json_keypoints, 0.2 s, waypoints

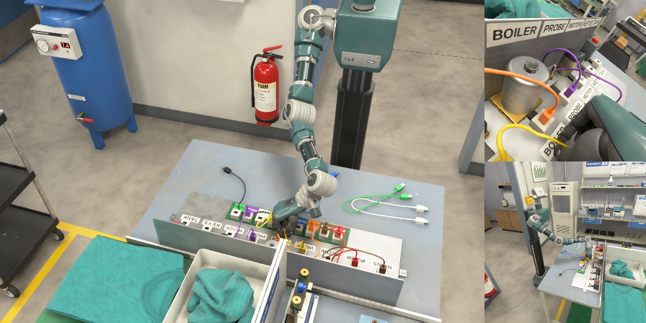R 687 -93 840, 13 3 -99, 25 -97 0, 0, tips 15 37 124, 17 52 126, 6 44 74, -10 40 66, -21 39 59. Base. Camera 1566 138 2003, -68 -28 -68, -33 94 -5
{"arm": {"points": [671.1, -96.8, 958.9, 684.1, -82.9, 840.0, 689.1, -102.3, 840.0], "thumb": [15.2, 37.1, 124.4], "index": [16.7, 52.2, 125.7], "middle": [6.3, 43.6, 74.4], "ring": [-10.3, 40.1, 66.1], "little": [-21.3, 38.7, 58.5]}, "base": [0.0, 0.0, 0.000]}

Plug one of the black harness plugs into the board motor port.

{"arm": {"points": [670.5, -99.7, 957.6, 683.9, -85.6, 838.7, 688.9, -104.9, 838.7], "thumb": [15.2, 42.1, 124.5], "index": [17.5, 47.6, 124.8], "middle": [6.3, 43.6, 74.5], "ring": [-9.8, 40.4, 66.8], "little": [-21.4, 38.8, 59.6]}, "base": [0.1, 0.0, 0.000]}
